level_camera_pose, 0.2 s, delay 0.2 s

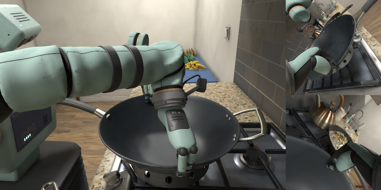R 55 266 274, 0 100 2, 7 2 -100, 0, tips 13 27 104, 18 40 105, 3 39 103. L -6 264 603, 1 100 -3, -29 3 96, 2, tips 12 -34 103, 17 -48 104, 4 -49 104. Base. Camera 547, -3 38 92, 100 7 0
R514567318500600502507502400000t500500500i500500500m500500500 L499566401501600497471503596002t500500500i500500500m500500500 B500500500

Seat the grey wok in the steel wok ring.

R513566319500600501507501400002t500498500i500502501m500502500 L498566401500600499471501596005t500502500i500498500m500498500
